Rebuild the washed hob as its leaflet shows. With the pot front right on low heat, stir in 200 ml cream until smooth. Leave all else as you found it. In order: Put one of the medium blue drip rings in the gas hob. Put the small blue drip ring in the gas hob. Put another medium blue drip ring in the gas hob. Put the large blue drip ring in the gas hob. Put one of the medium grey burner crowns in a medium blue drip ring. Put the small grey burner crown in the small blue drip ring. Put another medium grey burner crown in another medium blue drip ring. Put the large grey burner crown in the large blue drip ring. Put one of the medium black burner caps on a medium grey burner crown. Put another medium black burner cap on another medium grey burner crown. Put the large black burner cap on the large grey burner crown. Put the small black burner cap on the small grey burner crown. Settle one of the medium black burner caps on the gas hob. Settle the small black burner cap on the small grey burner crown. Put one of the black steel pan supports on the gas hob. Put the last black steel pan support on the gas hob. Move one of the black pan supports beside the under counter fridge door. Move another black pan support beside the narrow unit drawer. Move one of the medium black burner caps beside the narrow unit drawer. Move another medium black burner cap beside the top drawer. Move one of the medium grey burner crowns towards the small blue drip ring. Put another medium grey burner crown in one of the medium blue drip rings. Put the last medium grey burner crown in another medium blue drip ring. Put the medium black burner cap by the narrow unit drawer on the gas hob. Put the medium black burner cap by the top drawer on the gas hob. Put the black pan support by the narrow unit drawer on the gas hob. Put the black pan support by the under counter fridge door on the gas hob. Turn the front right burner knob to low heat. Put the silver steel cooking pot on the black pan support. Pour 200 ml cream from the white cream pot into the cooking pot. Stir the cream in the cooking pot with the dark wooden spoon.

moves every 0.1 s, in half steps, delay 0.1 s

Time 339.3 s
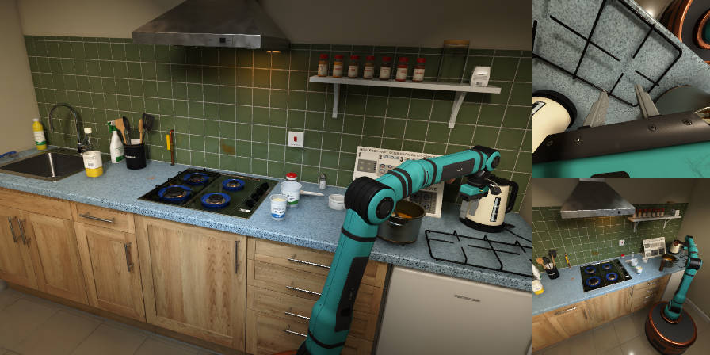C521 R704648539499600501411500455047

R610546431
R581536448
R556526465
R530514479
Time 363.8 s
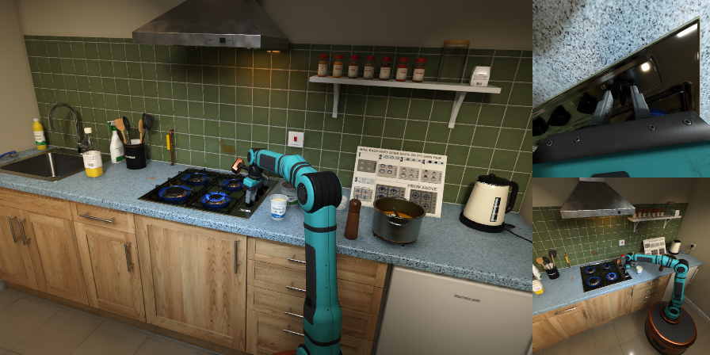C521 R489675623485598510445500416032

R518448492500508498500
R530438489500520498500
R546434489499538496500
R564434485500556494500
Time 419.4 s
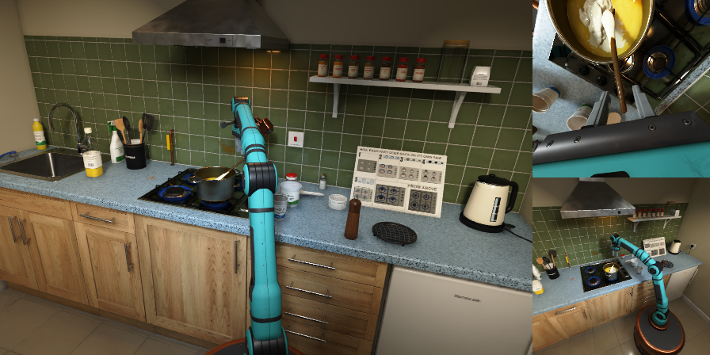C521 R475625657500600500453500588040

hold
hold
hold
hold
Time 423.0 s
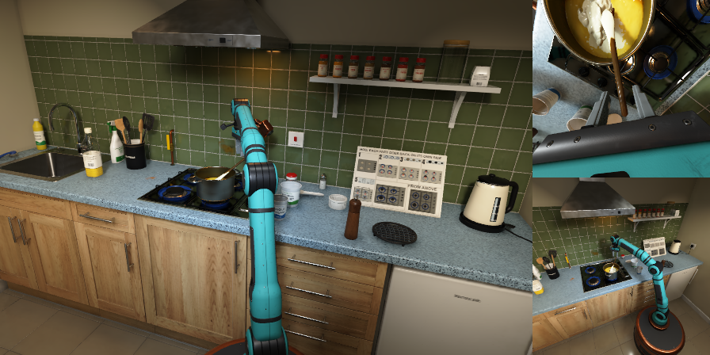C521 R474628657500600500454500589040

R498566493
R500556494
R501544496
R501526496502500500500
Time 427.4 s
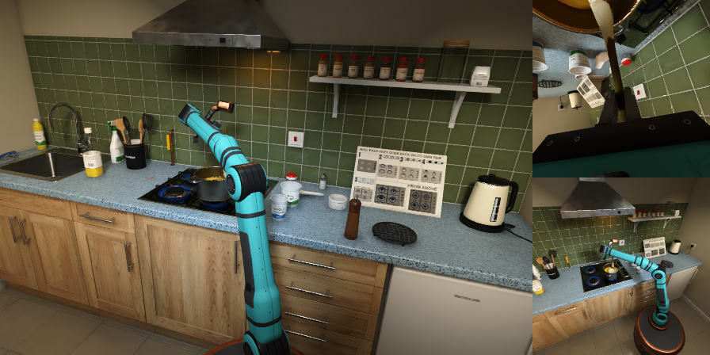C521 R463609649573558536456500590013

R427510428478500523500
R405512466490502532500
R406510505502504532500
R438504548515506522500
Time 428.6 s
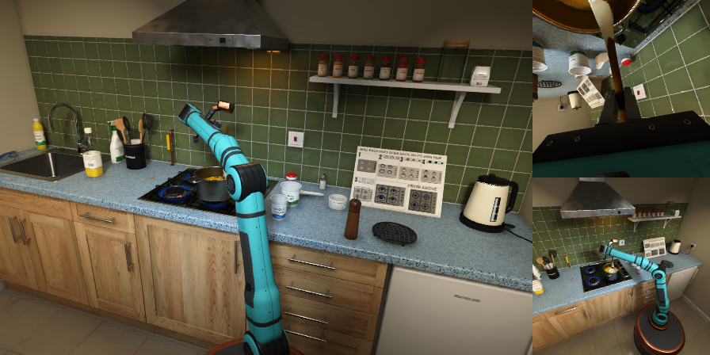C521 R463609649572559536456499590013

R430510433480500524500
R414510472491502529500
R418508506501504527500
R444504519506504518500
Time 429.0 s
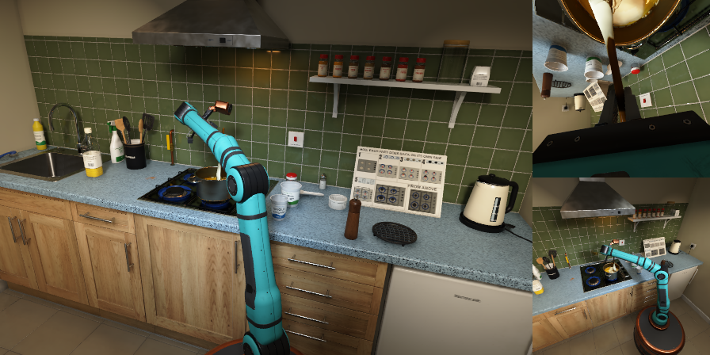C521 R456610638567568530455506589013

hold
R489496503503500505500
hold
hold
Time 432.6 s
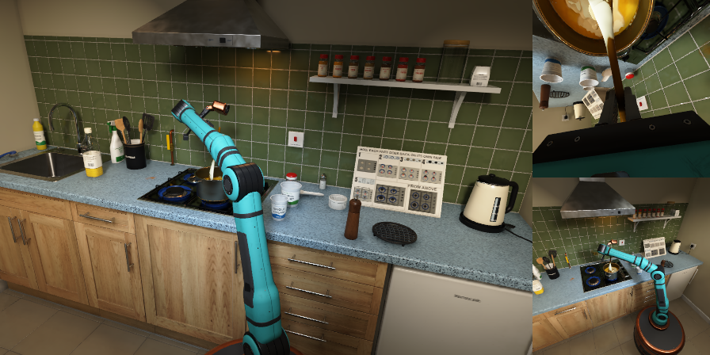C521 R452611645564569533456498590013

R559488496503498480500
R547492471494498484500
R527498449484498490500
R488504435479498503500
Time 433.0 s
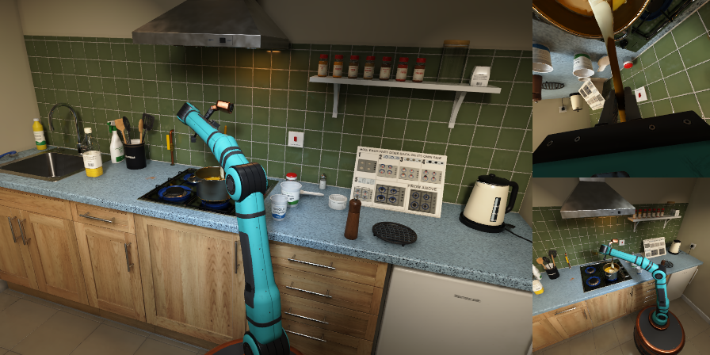C521 R461609647571561535456500590013

R448508435479500517500
R419512463489502526500
R409510500501504529500
R435504544513504522500
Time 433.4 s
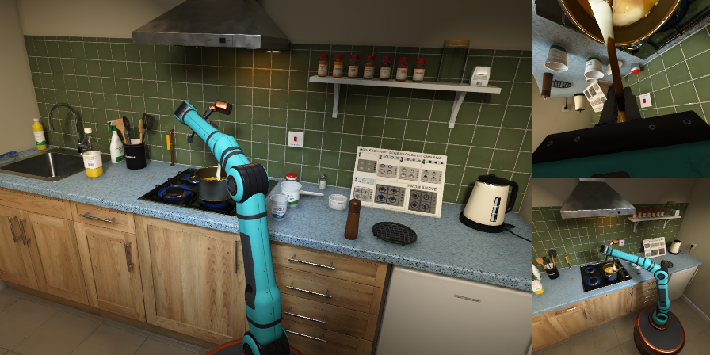C521 R456610638567568529455506589013

R473496574524504510500
R527488579527504492500
R570482567524502477500
R594482530512500470500
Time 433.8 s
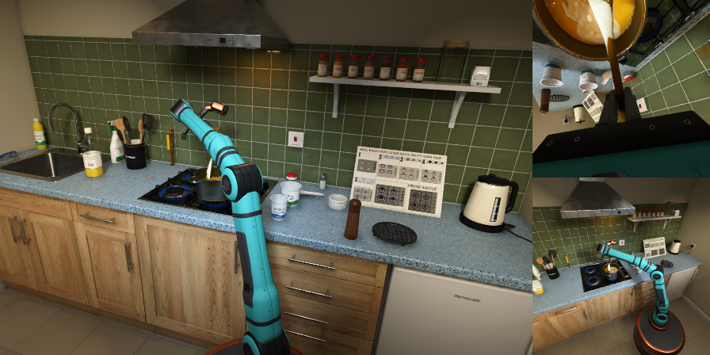C521 R449611647562570534457495590013

R596484489500498469500
R567490447485496478500
R529496419476496490500
R474506415473498508500
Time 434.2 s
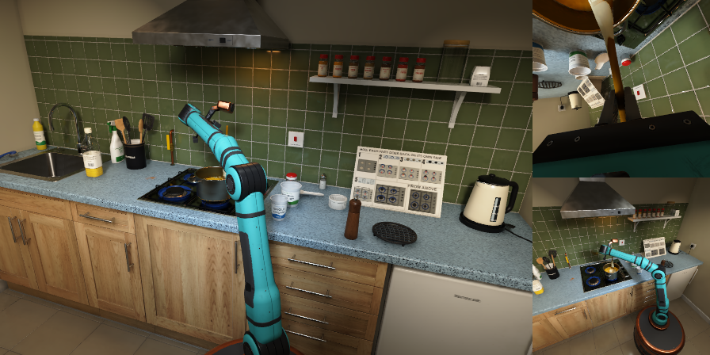C521 R463609649572559536456499590013

R432510427478500523500
R406512464488502530500
R402510498500504531500
R426508514504504524500
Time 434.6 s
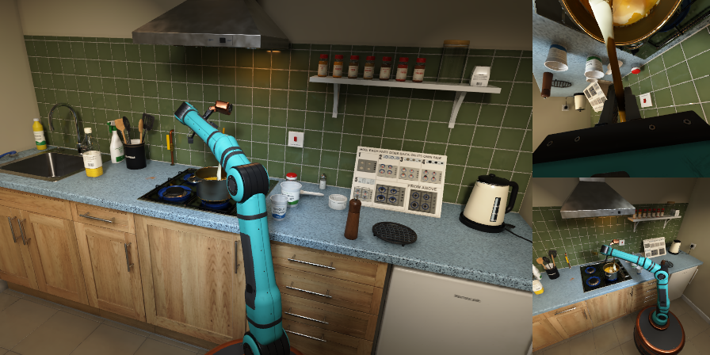C521 R456611637567568529454507589013

hold
hold
hold
R499496498
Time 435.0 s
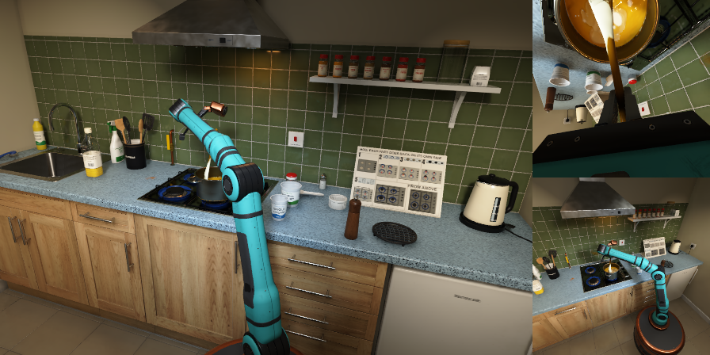C521 R447612640560574529456501590013

hold
hold
hold
hold
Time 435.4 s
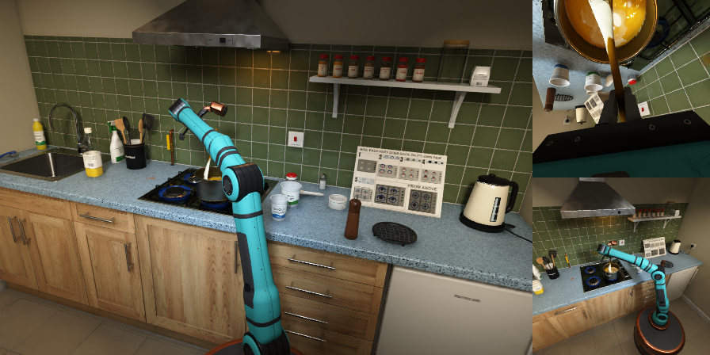C521 R447612640560574529456500590013

hold
R507494531511502499500
R518490560522504495500
R549486576526504486500
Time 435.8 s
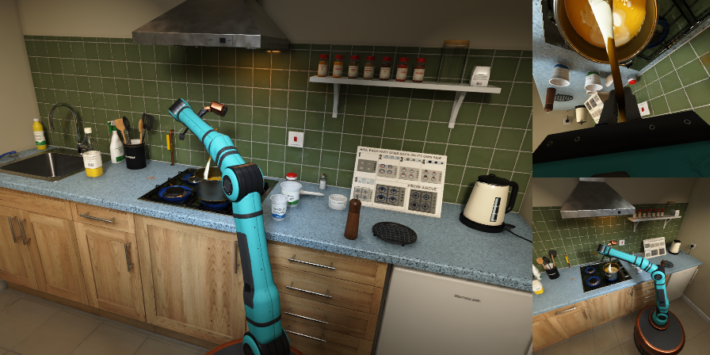C521 R447612640560574530456499590013

R577482565523502475500
R596482526512498468500
R594484487498496468500
R564490444485496478500
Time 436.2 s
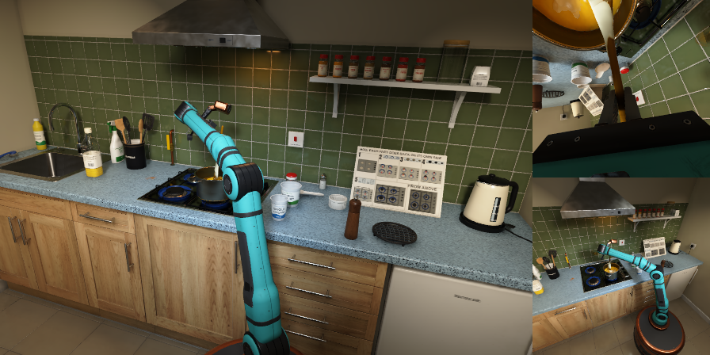C521 R456610652568563537457493590013

R523498417475498492500
R468506414473498510500
R427510428478500523500
R405512466488502532500
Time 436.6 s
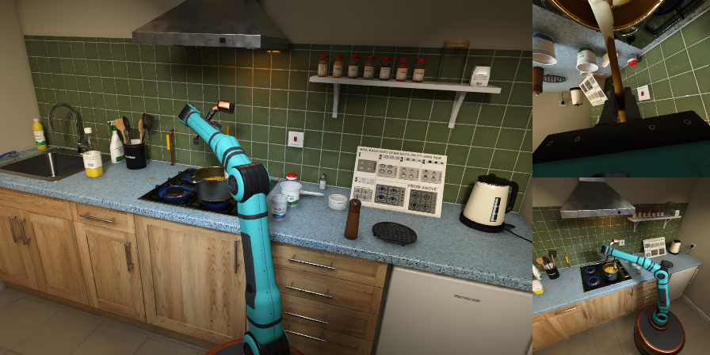C521 R463609642572561533455506589013

R405510507502504532500
R438504548515506522500
R479496575525506508500
R532488578527504490500
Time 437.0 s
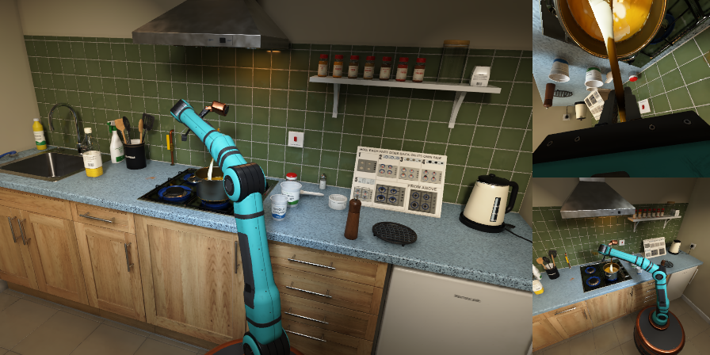C521 R449611640562573530456501590013

R573482564522502477500
R595482526512498468500
R594484487498498468500
R561490445485496478500
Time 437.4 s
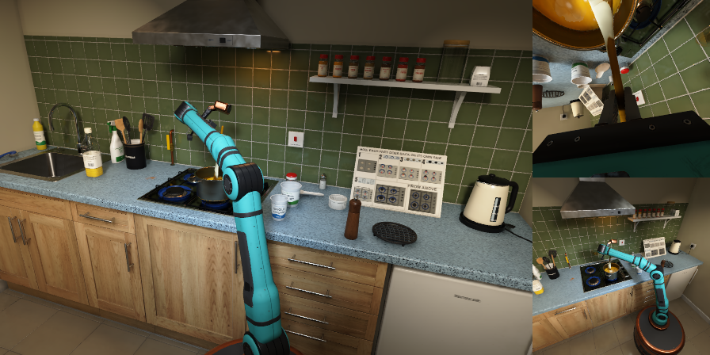C521 R456610651568563537457494590013

R522496419475498492500
R470506416473498510500
R431510431478500523500
R414512472491502529500
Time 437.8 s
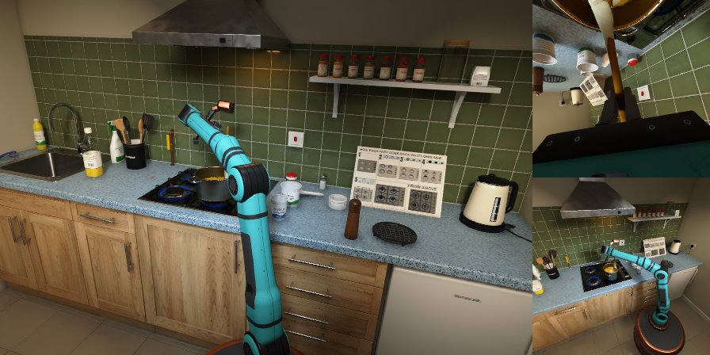C521 R463609642572561532455506589013

R419506511504504526500
R456500543515504516500
R496494557520504503500
R531488549518502492500
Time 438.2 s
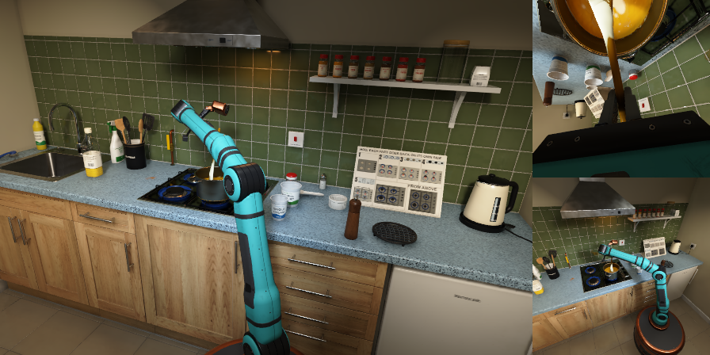C521 R450611641563571530456501590013

R549488535514500485500
R558486515507498481500
R559488494499498479500
R545492468492498483500
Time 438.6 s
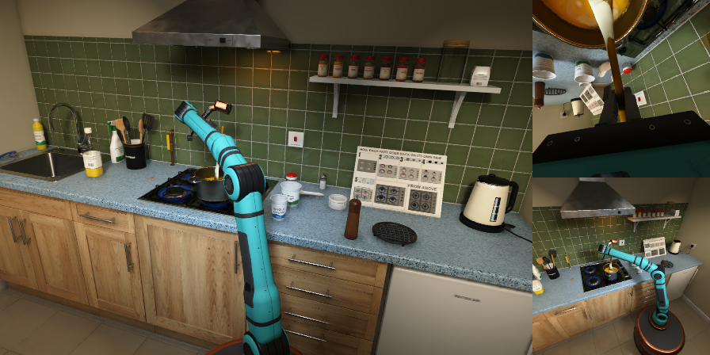C521 R456610648568565535456497590013

R524498446484498492500
R484504434480498505500
R444508436481500518500
R415512468489502526500
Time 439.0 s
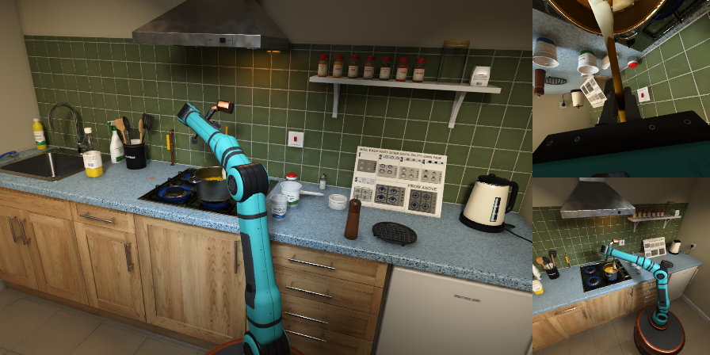C521 R461609642571563532455505589013

R410510504501504529500
R439504546515504520500
R479496573525504508500
R532488578527504490500
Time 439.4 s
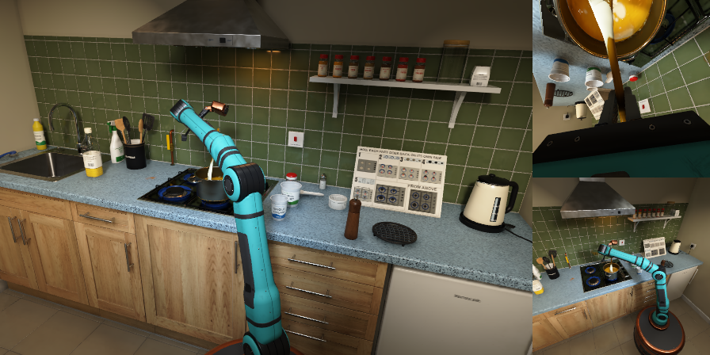C521 R449611640562572530456501590013

R575482564522502477500
R596482526512500470500
R594484487498498468500
R562490443485496480500
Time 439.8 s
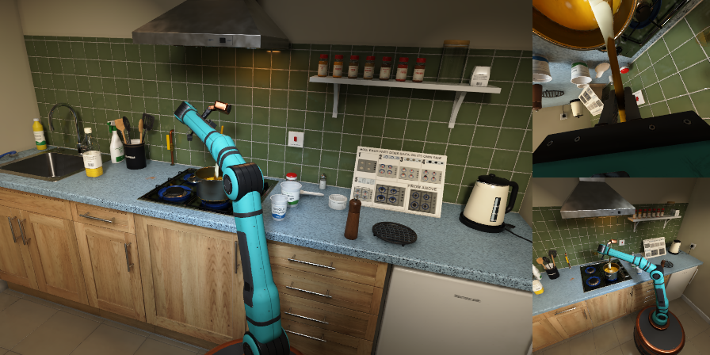C521 R456610652568563537457494590013

R522496419475496492500
R468506416473498510500
R429510429478500523500
R405514466488502530500
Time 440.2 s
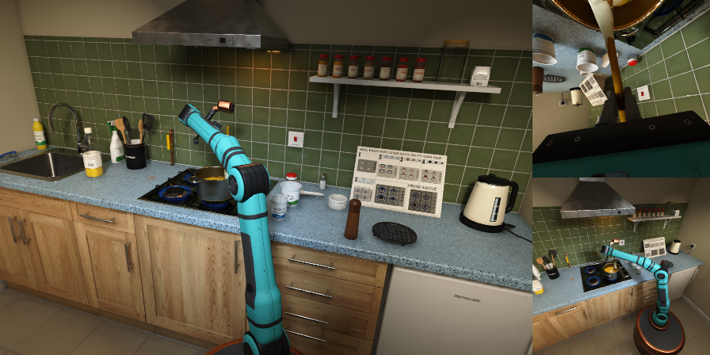C521 R463609642572561533455506589013

R405510501500504531500
R430506515504504524500
R462502513
hold
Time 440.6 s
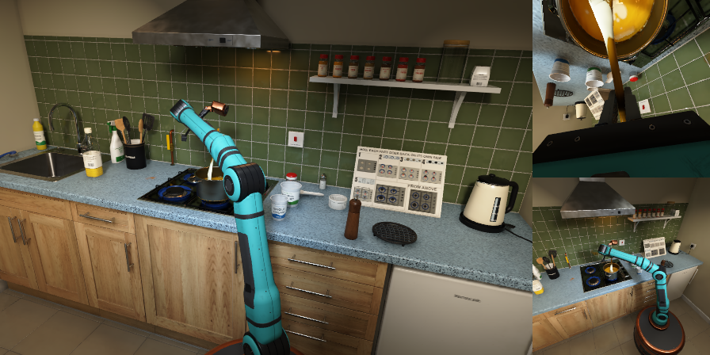C521 R448612639562573529455502589013

hold
hold
R505494530513502499500
R518490560522504495500
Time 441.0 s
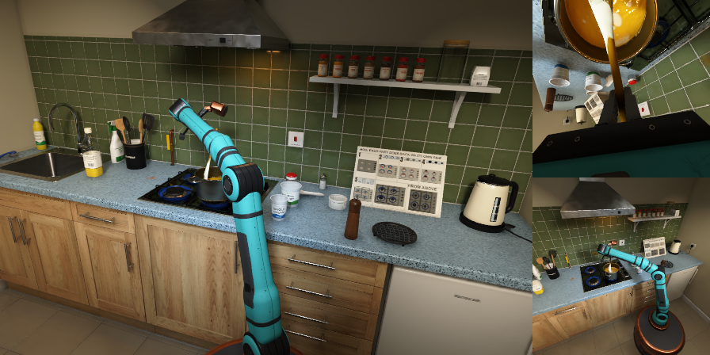C521 R447612640560574529456500590013

R547486576527504484500
R578482565523502475500
R596482526510500468500
R595484485498498468500
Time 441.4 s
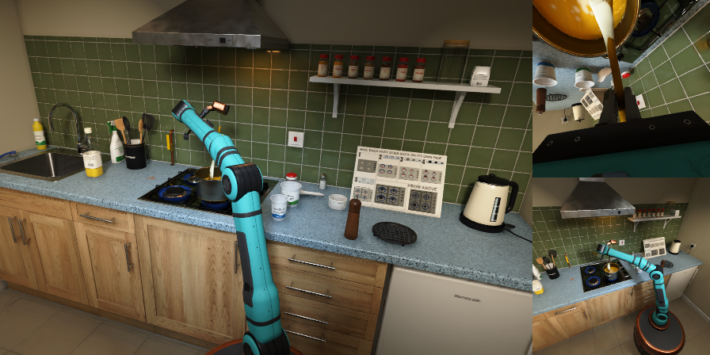C521 R452611650565567536457493590013

R562492443485496478500
R522498419475496492500
R468506416473498510500
R429510429478500523500
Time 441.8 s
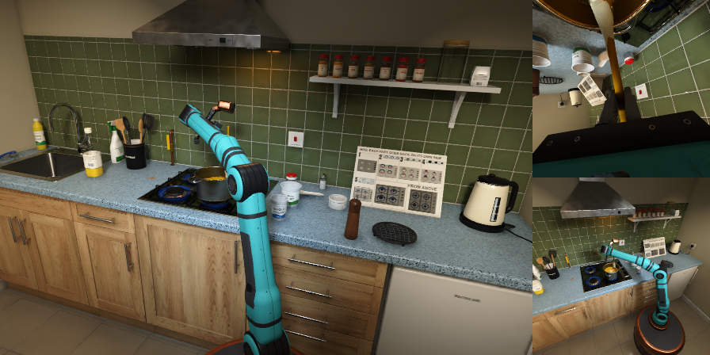C521 R464609645573559535455503589013

R405512466488502530500
R406510505502504532500
R436504548515504522500
R479496575525506508500
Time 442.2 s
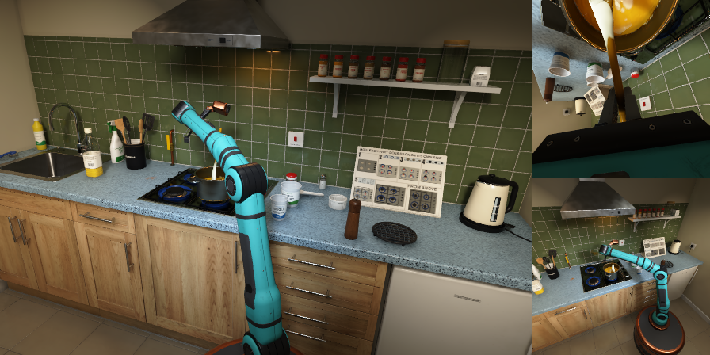C521 R452611638564571529455504589013

R534488579527504490500
R574482566524502477500
R595482526512498470500
R592484486498498468500
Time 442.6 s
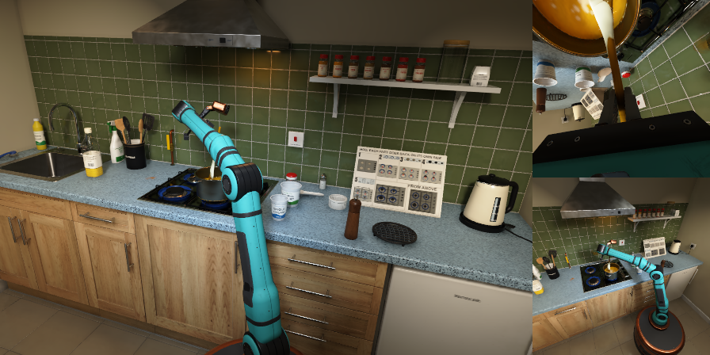C521 R452611650565567536457493590013

R562490443483496477500
R522496419475498492500
R469504418473498510500
R430510433480500524500
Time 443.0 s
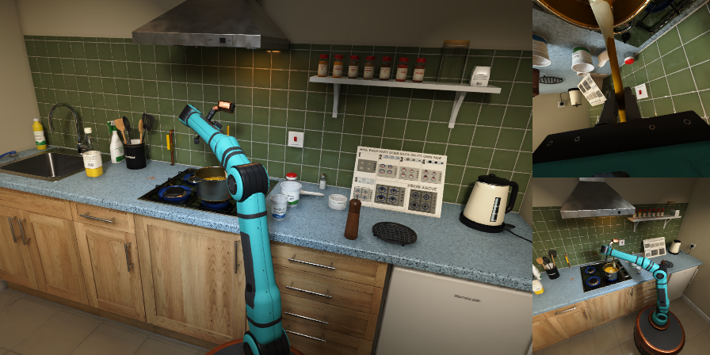C521 R464609645573559534455503589013

R414512472491502529500
R419508509503504528500
R456500543513504516500
R496492557520504503500
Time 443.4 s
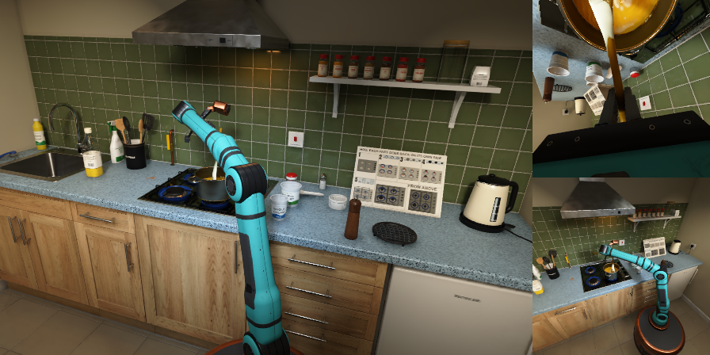C521 R452611639565570530455504589013

R530488551519502490500
R549486535514500485500
R559486513507498481500
R559488494501498480500
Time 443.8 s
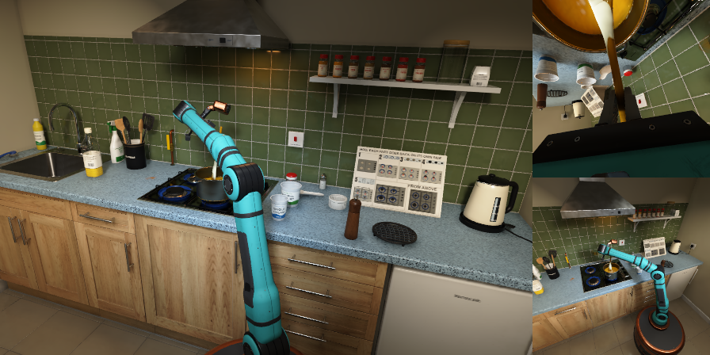C521 R454610647566567535456496590013

R545494468492498483500
R524500446484498492500
R484504434478498505500
R444508436479500517500
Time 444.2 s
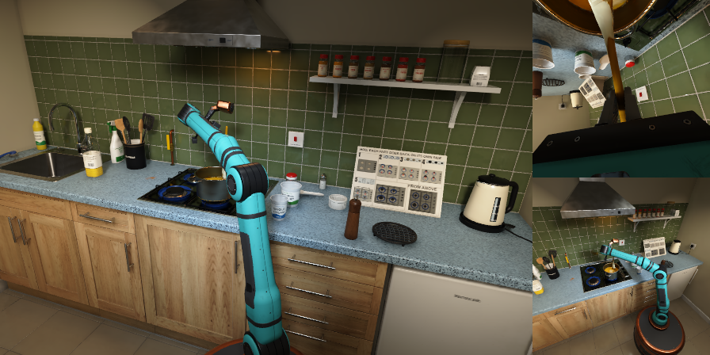C521 R462609645572561534455503589013

R415510468489502528500
R410510504503504530500
R439504546515504520500
R479496573525504508500
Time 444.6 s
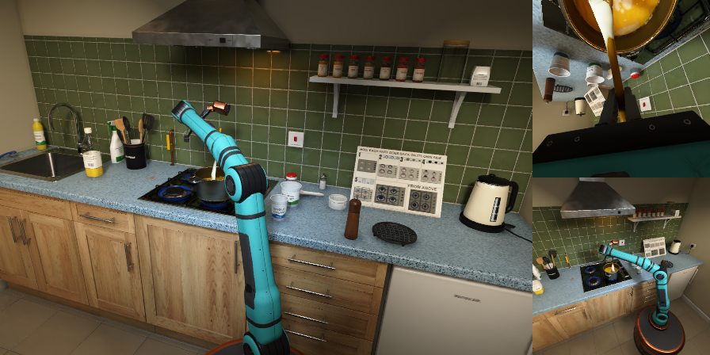C521 R451611638564571529455504589013

R532488578527504490500
R575482564524502477500
R596482526512500470500
R594484487498498468500
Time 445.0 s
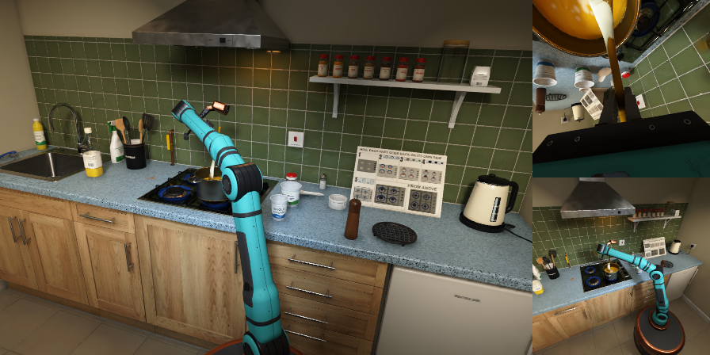C521 R452611650565567536457493590013

R562490443483496477500
R522496419475496492500
R468506416473498510500
R429510429478500523500
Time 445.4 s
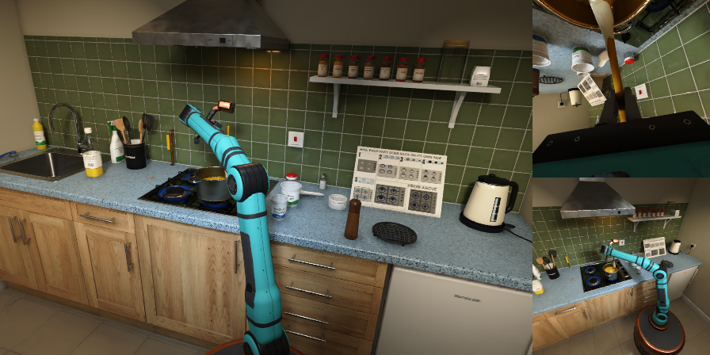C521 R464609645573559535455503589013

R405514466490504531500
R405510501500504531500
R430506515504504524500
R462502513
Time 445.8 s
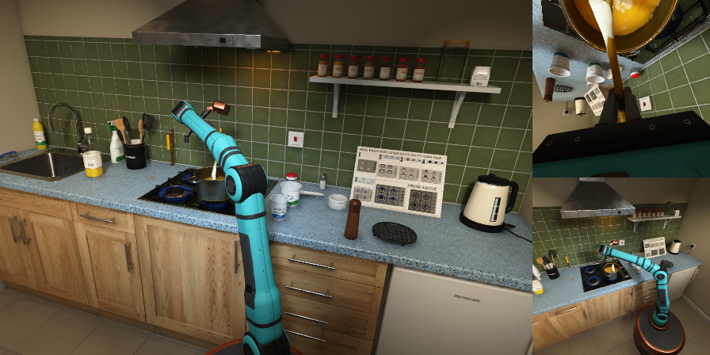C521 R452611638564571529455504589013

hold
hold
hold
hold
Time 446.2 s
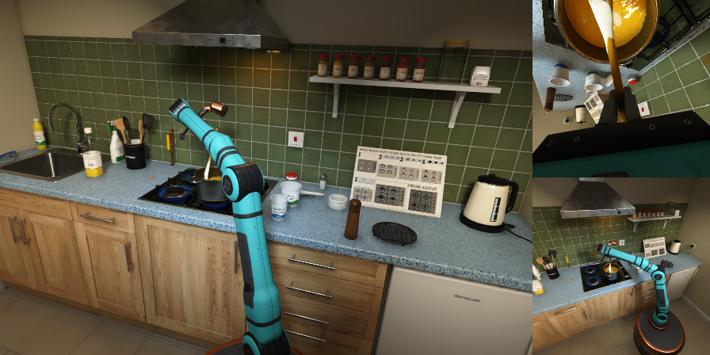C521 R447612640560574530456500590013

hold
hold
R507494531513502499500
R518490560522504495500
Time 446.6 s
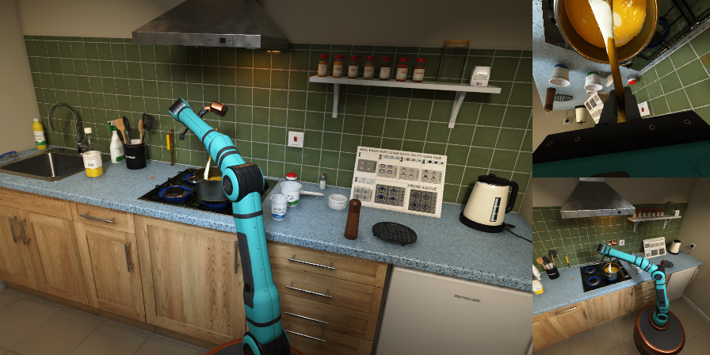C521 R447612640560574530455500590013

R547486576526504486500
R577482565523502475500
R596482526510500468500
R595484485498498468500
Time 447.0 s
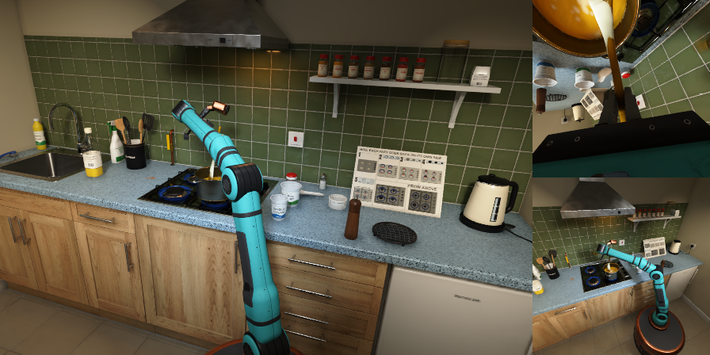C521 R452611650565567536457493590013

R564490444485496478500
R523496417475496492500
R468506414473498510500
R427510428478500523500
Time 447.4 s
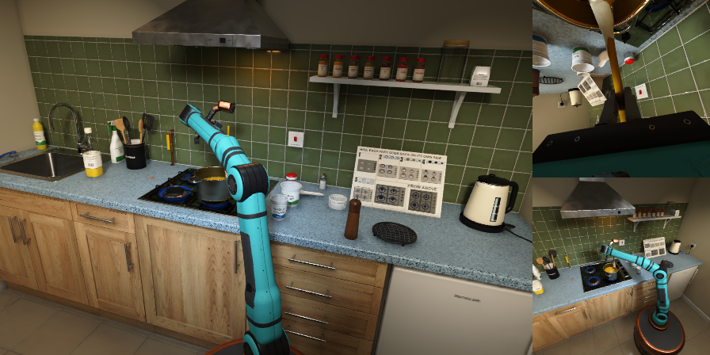C521 R464609645573559535455503589013

R405514468488502530500
R405510507502504532500
R438504550515506522500
R479496575525506508500
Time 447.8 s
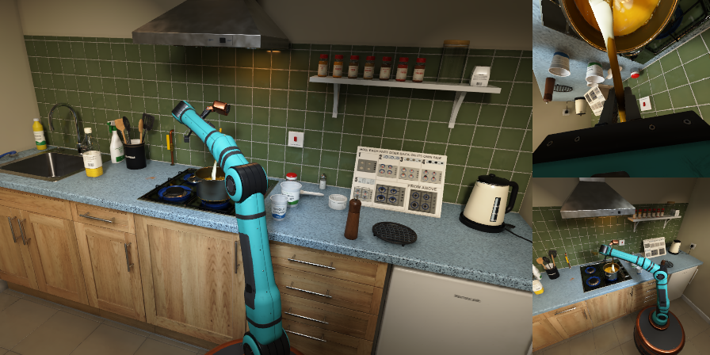C521 R452611638564571529455504589013

R532488578527504490500
R573482564524500477500
R595482526512498470500
R594484487498498468500
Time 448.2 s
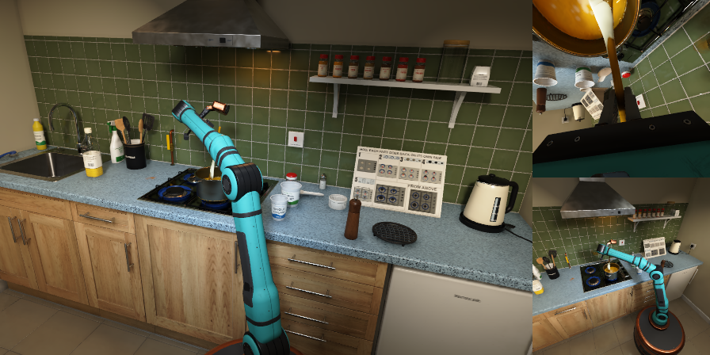C521 R452611650565567536457493590013

R562490443483498477500
R522496419475498492500
R470506416475498510500
R431510431480500524500
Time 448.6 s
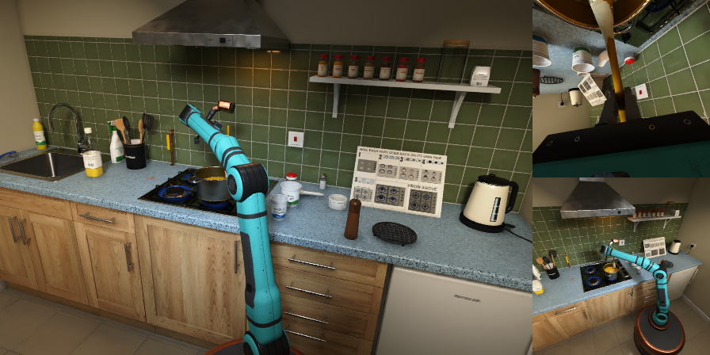C521 R464609645573559534455503589013

R414510472491502529500
R419506511504504526500
R456500543513504516500
R496494557518502502500
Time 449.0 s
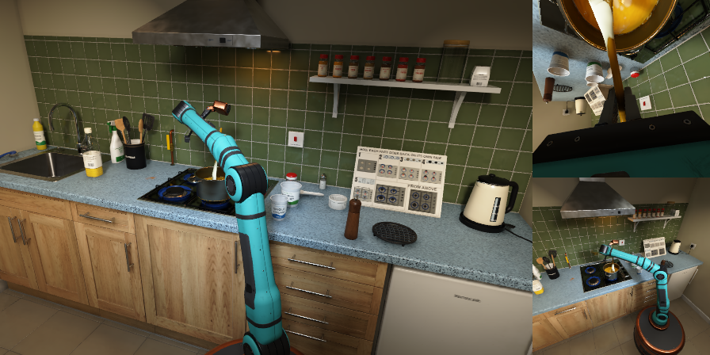C521 R452611639565570530455504589013

R531488549517502492500
R549488535514500485500
R558488515507500481500
R559488494501498480500
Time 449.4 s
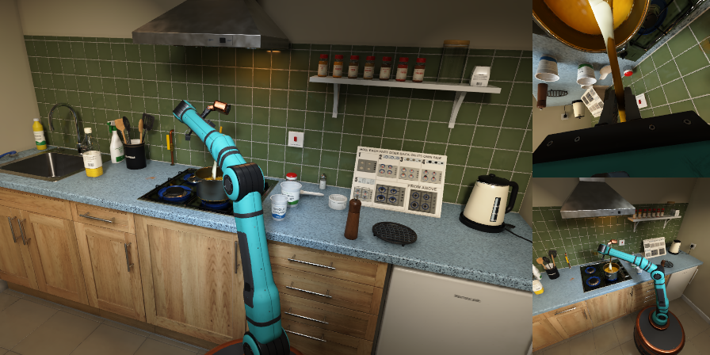C521 R454610647566567534457497590013

R547492469492498483500
R526498447484498492500
R484504434480498505500
R444508436481500518500
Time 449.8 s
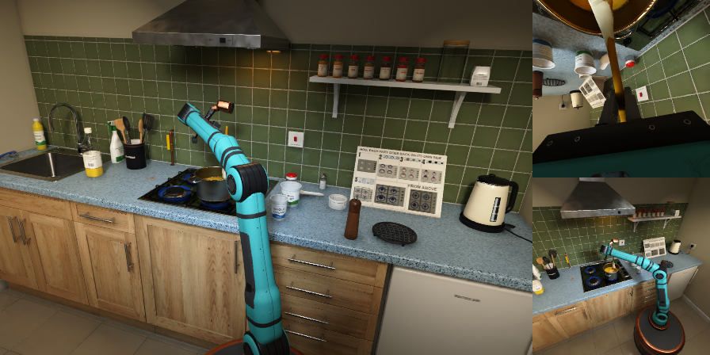C521 R462609645572561534455503589013

R415512468491502527500
R410510504501504529500
R439504546515504520500
R479496573525504508500
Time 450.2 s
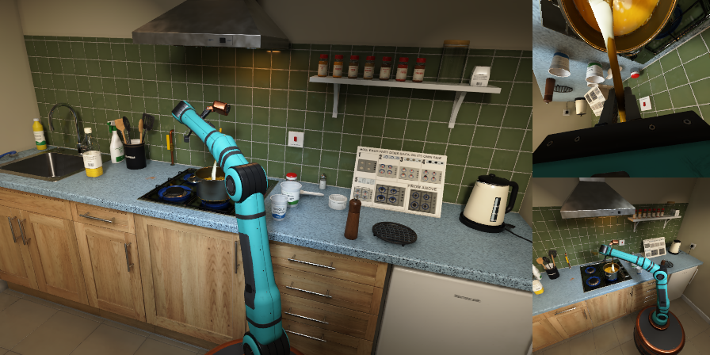C521 R452611638564571529455504589013

R532488578527502490500
R573482564522502477500
R595482526512500470500
R594484487498498468500
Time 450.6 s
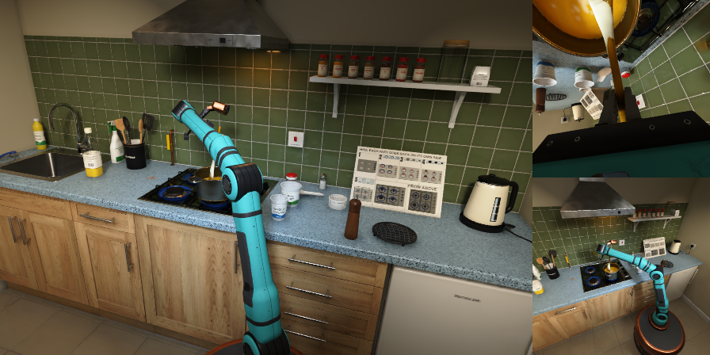C521 R452611650565567536457493590013

R564490444485496478500
R522496419475496492500
R468506416473498510500
R427510430478500523500
